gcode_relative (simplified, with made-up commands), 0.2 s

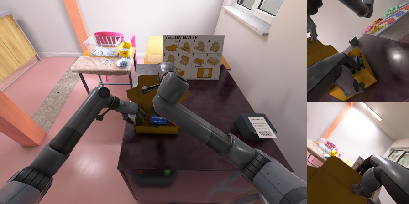R 632 -38 1108, 52 1 -85, 85 1 52, 32, tips 17 23 124, 26 71 125, 6 71 125, -13 40 66. L 540 86 912, 0 -24 -97, -3 97 -24, 31, tips 17 -23 123, 26 -71 124, 6 -71 125, -13 -40 66. Base. Head 0 46. Camera 131 0 1476, 70 0 -72, 0 -100 0

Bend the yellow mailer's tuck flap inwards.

T1 G91 G1 X0.0 Y0.0 Z0.0 A0.0 B0.0 C0.0 S24.3
T1 M100 (thumb) -0.1 3.8 -0.1
T1 M100 (index) -0.3 -6.2 0.0
T1 M100 (middle) 0.0 -5.2 -0.1
T2 G91 G1 X0.0 Y0.0 Z0.0 A0.0 B0.0 C0.0 S25.6
T2 M100 (thumb) 0.2 -4.2 0.0
T2 M100 (index) 0.2 2.6 0.0
T2 M100 (middle) 0.0 4.2 -0.1
